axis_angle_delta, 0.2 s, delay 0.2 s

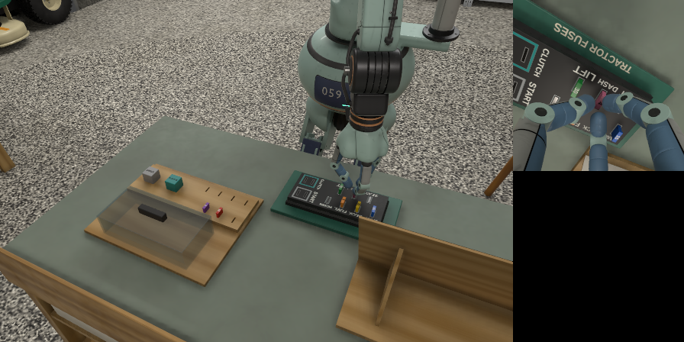R 401 134 817, -1 1 -100, 1 100 1, 11, tips 0 -13 147, 12 7 147, -12 7 147. Base. Camera 1005 218 1354, -68 -35 -65, -43 90 -4

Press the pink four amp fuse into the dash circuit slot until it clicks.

position: 0.0 0.0 0.0; gripper: 0.0; thumb: 0.0 0.8 0.0; index: -0.7 -0.3 0.0; middle: 0.8 -0.5 0.0
base: 0.0 0.0 0.0
